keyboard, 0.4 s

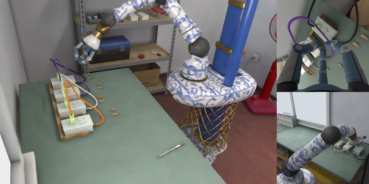R -279 544 1130, -59 76 -27, 69 65 32, 14, tips 0 -15 147, 13 8 146, -13 8 147. Base. Camera 686, 3 54 84, 100 -5 0

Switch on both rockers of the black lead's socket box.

> a33 f35 s9
